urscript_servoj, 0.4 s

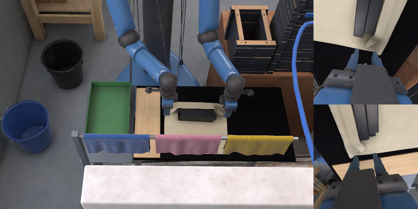R joints -35 16 85 0 -102 -55, 454 44 51, 0 0 -100, 100 0 0, 44. L joints 16 7 97 0 -105 -107, 463 328 51, 0 0 -100, -100 0 0, 40. Torso joints 560. Base. Camera 1361 -18 1542, -53 1 -85, 0 100 1
servoj([-0.6068, 0.2836, 1.4921, -0.0004, -1.7757, -0.9603]) # right
rq_move(137) # right
servoj([0.2860, 0.1276, 1.7006, 0.0013, -1.8282, -1.8593]) # left
rq_move(145) # left
set_torso([0.560])
set_base([0.000, 0.000, 0.0000])

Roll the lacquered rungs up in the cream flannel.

servoj([-0.6091, 0.2841, 1.4790, -0.0006, -1.7639, -0.9579]) # right
servoj([0.2827, 0.1258, 1.6938, 0.0006, -1.8190, -1.8558]) # left
set_base([0.000, 0.000, -0.0001])
